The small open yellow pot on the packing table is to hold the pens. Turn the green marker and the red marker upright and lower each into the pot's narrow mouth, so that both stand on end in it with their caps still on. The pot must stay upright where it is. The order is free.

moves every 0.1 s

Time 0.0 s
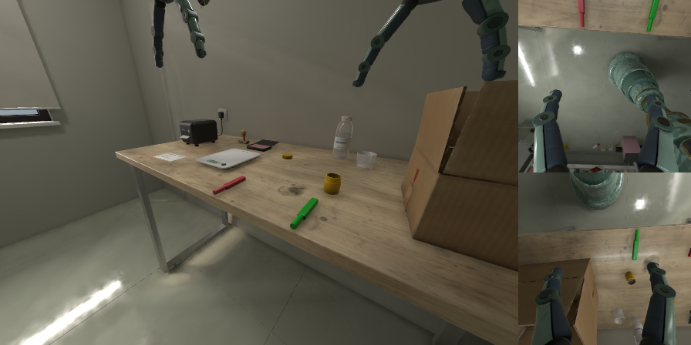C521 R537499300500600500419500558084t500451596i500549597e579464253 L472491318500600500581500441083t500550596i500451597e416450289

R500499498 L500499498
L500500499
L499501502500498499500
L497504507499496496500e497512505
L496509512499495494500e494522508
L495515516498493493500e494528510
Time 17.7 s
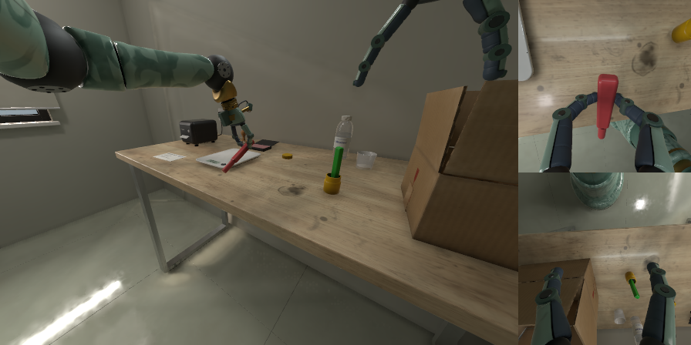C521 R537498300500600500419500558084t500450596i500549597e578464253 L490530362534593516569486429012t500513596i500490596e432491312

L517478487513505481500
L519482486513505481500
L520485486514505480500
L521487486514505480500
L522490487513505480500
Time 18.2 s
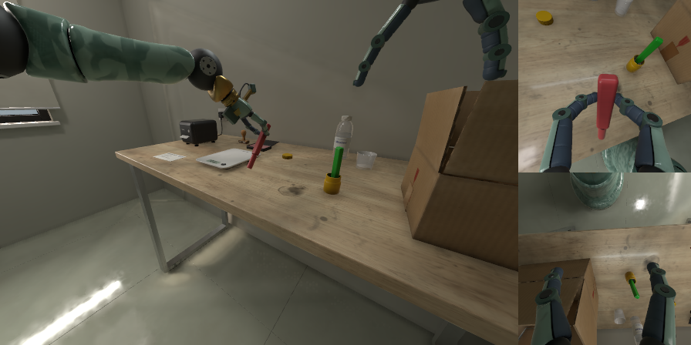C521 R537498300500600500419500558084t500450596i500549597e579464253 L502521356566568531556483419012t500513596i500490596e422487306

L523493488513505481500
L523495488514505481500
L523496488514505480500
L524498488514505480500
L525500489514506480500
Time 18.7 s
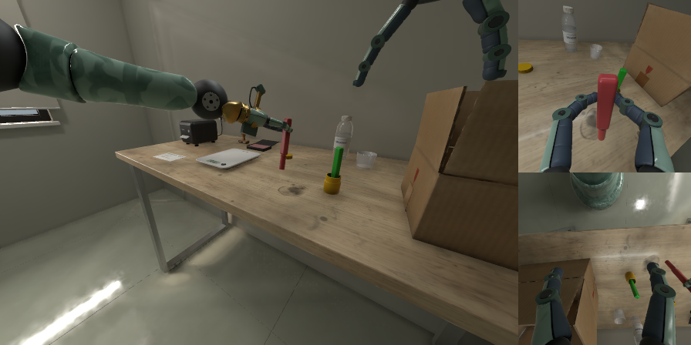C521 R537498300500600500419500558084t500450596i500549597e579464253 L514519351588531537542486410012t500513596i500490596e422491305

L524502490513506480500
L523504492513505480500e516534501
L522505493513504481500e519532502
L519505494512504483500e521525504
L516504497511504485500
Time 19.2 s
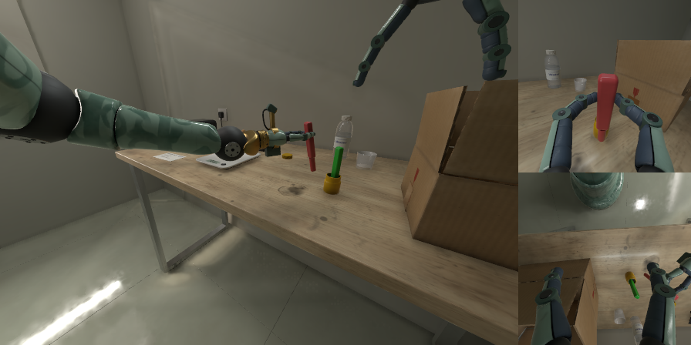C521 R537498300500600500419500558084t500450596i500549597e578464253 L526521348595491531531495405012t500513596i500490596e430506306

L515505499507503490500
L515505500503501495500
L510503499
L503501498501500500500
hold
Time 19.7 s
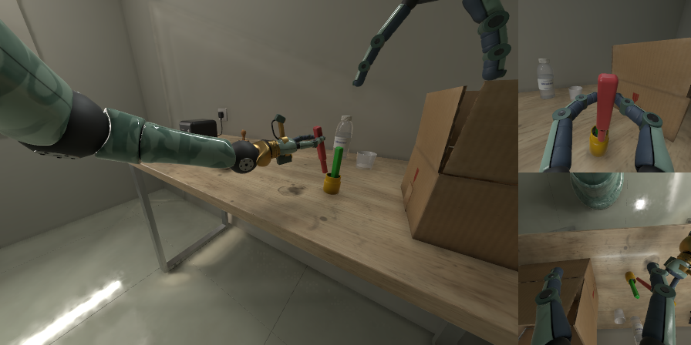C521 R537498300500600500419500558084t500451596i500549597e578464253 L531523348594483528528498404012t500513596i500490596e437511307

L500499499500500500500
L500498499
hold
L501499499
L506502501501500499500
L511504503
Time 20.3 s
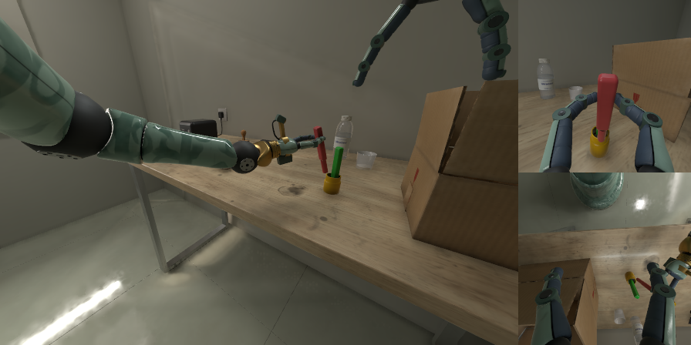C521 R537498300500600500419500558084t500450596i500549597e578464253 L532524349594482528528498404012t500513596i500490596e438512308

L512504503500500499500
L509503502
L505502500
L503502499
L502502498
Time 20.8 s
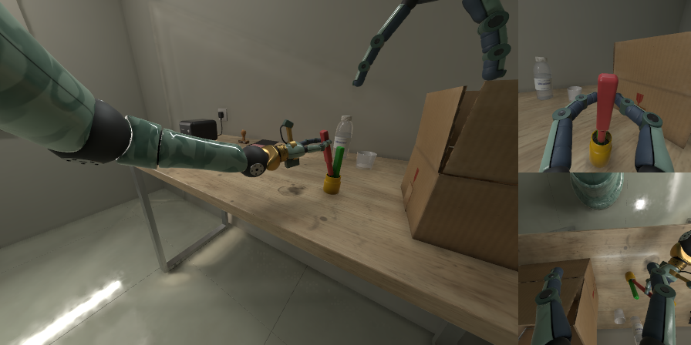C521 R537498300500600500419500558084t500450596i500549597e578464253 L536526350594482528528498404012t500513596i500490596e443514309

L501502499
L502502499500500503500
L504501500499500506500
L506500500497500509500
L507500500497500510500
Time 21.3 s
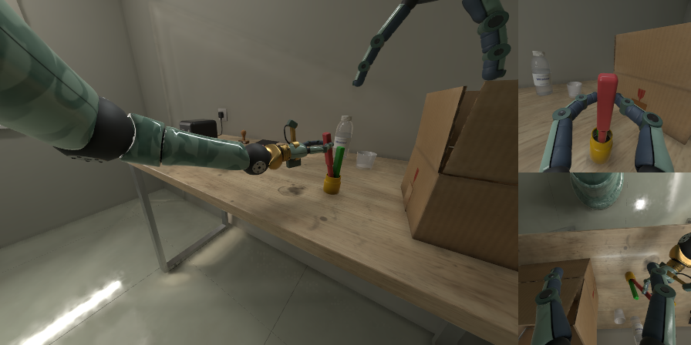C521 R537498300500600500419500558084t500450596i500549597e578464253 L537527351595490529528498404012t500513596i500490596e443513310

L505500500
hold
L500499498500500501500
L500499498
hold
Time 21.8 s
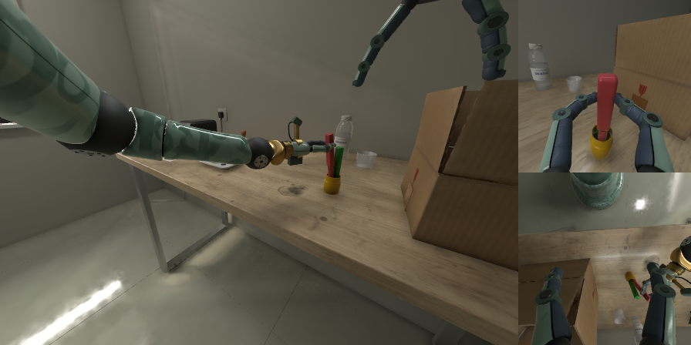C521 R537498300500600500419500558084t500450596i500549597e578464253 L539528351596496529529498404012t500513596i500490596e444511310

hold
hold
L503500499500500505500
L506501500499500509500
L507502500498500511500
L506504500498500510500
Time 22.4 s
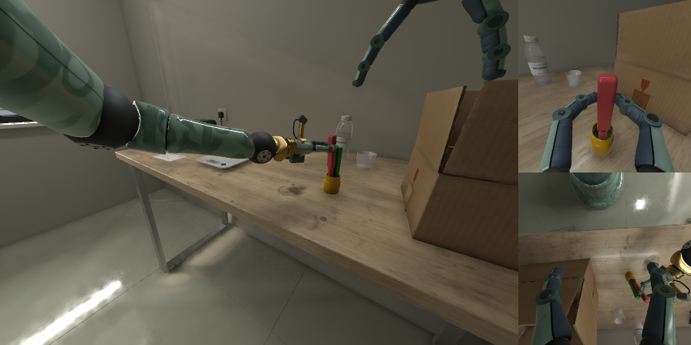C521 R537498300500600500419500558084t500450596i500549597e578464253 L541529352596507528529500404012t500513596i500490596e445509312

L505505500498500508500
L504506499499500506500
L503507499499500504500
L502507498
L501506498
